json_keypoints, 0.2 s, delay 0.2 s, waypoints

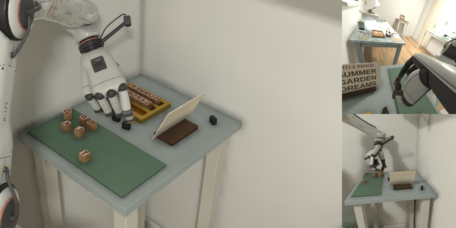R 552 14 97, 20 -29 -94, -73 -68 6, 7, tips 25 47 155, 25 86 157, 9 64 90, -15 61 80, -32 60 72. Camera -270 -539 769, 74 38 -55, 49 -87 6
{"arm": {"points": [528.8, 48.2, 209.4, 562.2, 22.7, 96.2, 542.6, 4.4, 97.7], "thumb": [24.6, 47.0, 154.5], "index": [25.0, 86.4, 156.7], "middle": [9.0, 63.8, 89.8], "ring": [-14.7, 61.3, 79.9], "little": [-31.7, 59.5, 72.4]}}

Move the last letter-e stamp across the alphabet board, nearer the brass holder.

{"arm": {"points": [551.7, 72.1, 188.4, 557.1, 30.6, 75.5, 537.1, 29.3, 76.8], "thumb": [25.2, 51.9, 152.4], "index": [25.3, 82.3, 155.0], "middle": [9.0, 63.8, 89.7], "ring": [-15.0, 61.7, 79.7], "little": [-31.1, 59.5, 72.2]}}
